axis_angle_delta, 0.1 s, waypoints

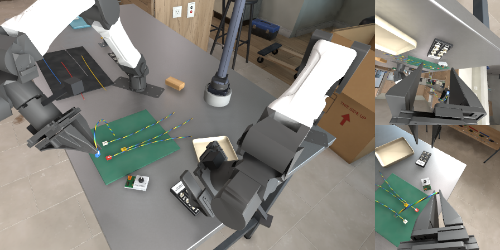R 482 -169 148, 9 70 -71, 97 9 20, 9. L 447 67 64, -21 -67 -71, 96 -28 -2, 64. Camera 736 92 533, -71 -19 -68, -33 94 9

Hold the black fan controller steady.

right position: 0.0 0.0 0.1; gripper: 0.0
left position: 0.3 0.3 -1.6; rotation: -0.16 -0.07 -0.98 10.7
